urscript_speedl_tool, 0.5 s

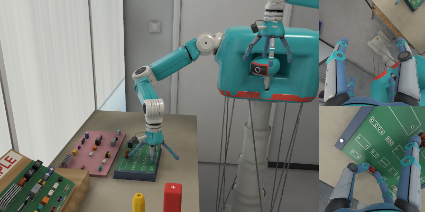R -15 619 1045, 0 100 -2, 11 2 99, 17, tips 0 -15 123, 93 0 112, 0 15 123, -94 0 110. L 372 209 1022, 0 100 0, -98 0 19, 126, tips 0 73 123, 73 0 123, 0 -73 123, -73 0 123. Base. Camera 1512, 1 35 94, 100 -2 0

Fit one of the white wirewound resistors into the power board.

speedl(in_tool([0.063, -0.006, -0.080, -0.01, 0.00, 0.48]), a=5) # right
rq_move(221) # right
set_thumb([0.000, 0.000, 0.000]) # right
set_index([0.000, 0.000, 0.000]) # right
set_middle([0.000, 0.000, 0.000]) # right
set_ring([-0.003, 0.000, -0.002]) # right
speedl(in_tool([0.000, 0.000, 0.000, 0.00, 0.00, 0.00]), a=5) # left
rq_move(0) # left
set_thumb([0.000, 0.000, 0.000]) # left
set_index([0.000, 0.000, 0.000]) # left
set_middle([0.000, 0.000, 0.000]) # left
set_ring([0.000, 0.000, 0.000]) # left
set_base([0.000, 0.000, 0.000])
